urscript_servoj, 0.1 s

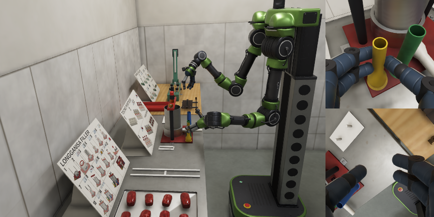R joints 5 15 124 35 -97 140, 561 -188 1023, 23 5 -97, -62 -76 -18, 32, tips 0 -25 146, 12 24 147, -12 24 146. L joints 25 -3 107 65 -103 28, 538 221 888, 74 -39 -54, -49 -87 -5, 9, tips 0 13 145, 12 -14 146, -12 -14 146. Torso joints 607. Base. Camera 499 1653 1567, 12 -93 -36, -99 -11 -5
servoj([0.0837, 0.2535, 2.1698, 0.6149, -1.6925, 2.4415]) # right
rq_move(190) # right
set_thumb([0.000, -0.025, 0.146]) # right
set_index([0.012, 0.024, 0.147]) # right
set_middle([-0.012, 0.024, 0.146]) # right
servoj([0.4303, -0.0606, 1.8605, 1.1407, -1.7966, 0.4967]) # left
rq_move(236) # left
set_thumb([0.000, 0.013, 0.145]) # left
set_index([0.012, -0.014, 0.146]) # left
set_middle([-0.012, -0.014, 0.146]) # left
set_torso([0.607])
set_base([0.000, 0.000, 0.0000])

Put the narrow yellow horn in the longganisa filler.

servoj([0.4274, -0.0635, 1.8470, 1.1365, -1.7868, 0.4822]) # left
rq_move(255) # left
set_thumb([0.000, 0.011, 0.144]) # left
set_index([0.012, -0.012, 0.145]) # left
set_middle([-0.012, -0.012, 0.145]) # left
set_base([0.000, 0.000, 0.0001])
